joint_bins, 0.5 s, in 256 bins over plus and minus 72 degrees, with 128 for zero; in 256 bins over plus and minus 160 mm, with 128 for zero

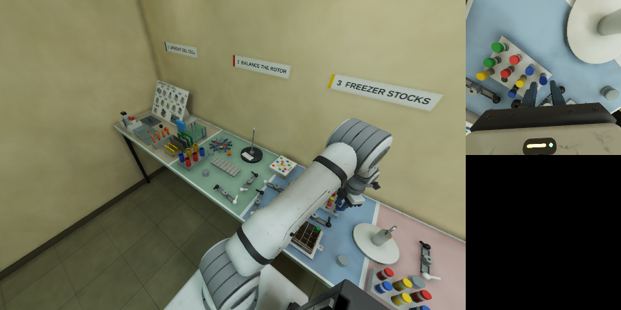R joints 107 50 89 0 42 26, -119 -575 867, 0 1 -100, -72 69 0, 27. Torso joints 542. Base. Camera -23 86 1581, 48 -57 -67, -76 -64 0

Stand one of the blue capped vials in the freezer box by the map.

128 131 128 128 126 128 63 128 128 128 128
